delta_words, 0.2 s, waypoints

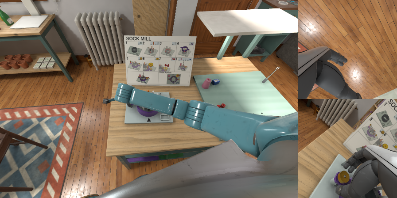R -104 574 406, 0 100 0, 1 0 100, 44, tips 13 18 124, 21 77 125, 4 76 125. L -248 787 -492, 15 25 -96, 18 -96 -22, 96, tips 15 12 123, 21 -106 124, 4 -106 125. Base. Head -21 54. Camera 1428, 0 81 59, 100 0 0

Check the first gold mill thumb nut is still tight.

R right 0 close 1t503500501i499500500m500500501 B500500500
